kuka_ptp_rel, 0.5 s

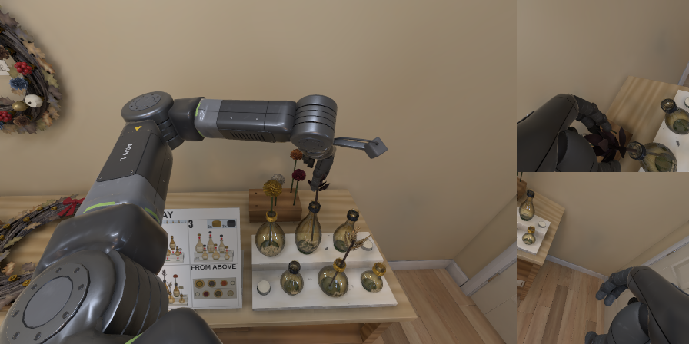R joints 132 89 -94 111 105 -87 1, 347 -398 1265, 0 0 -100, 90 43 0, 43, tips 15 18 124, 24 76 126, 7 76 125, -10 40 66, -21 39 60. L joints 104 55 -91 119 63 -89 78, 465 235 1156, 2 4 -100, -97 -26 -3, 34, tips 15 -17 124, 24 -69 125, 6 -65 126, -10 -40 63, -21 -39 57. Torso joints 388. Base. Head 43 37. Camera 54 58 1495, 58 55 -60, 68 -73 0

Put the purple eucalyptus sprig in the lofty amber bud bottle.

R: GRIP(43.4)
L: PTP_REL {A1 0.54, A2 -0.11, A3 0.52, A4 -0.27, A5 0.75, A6 -0.55, A7 -0.45}
L: GRIP(19.8)
